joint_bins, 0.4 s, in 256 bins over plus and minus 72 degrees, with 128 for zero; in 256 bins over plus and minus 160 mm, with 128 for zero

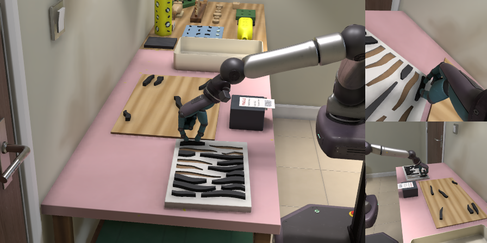R joints -77 48 -65 85 44 38 2, 565 332 41, 0 1 -100, 99 11 0, 8, tips 15 30 124, 15 62 125, 6 44 73, -10 40 65, -21 39 58. Torso joints 469. Base. Camera 428 1778 774, 10 -90 -42, -99 -12 2

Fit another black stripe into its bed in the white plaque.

140 117 130 132 126 128 113 39 128 127 128 128 130 128 128 128 128 128 128 128 128 128 128 129 128 128 128
